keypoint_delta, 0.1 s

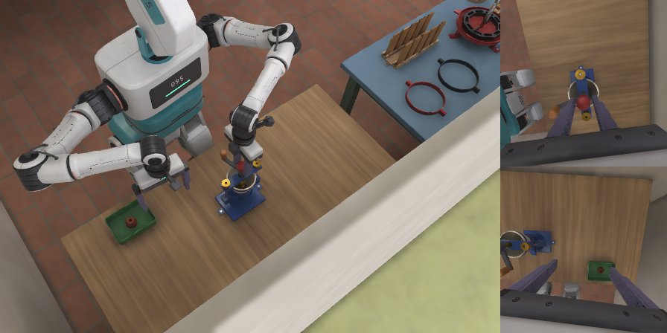R -200 1248 599, 0 100 0, -85 0 -53, 128. L 28 1292 732, 0 100 0, 61 0 -79, 43. Base. Camera 1546, 4 87 49, 100 -4 0

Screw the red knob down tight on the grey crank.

L500500500474500534526500466 B500500500
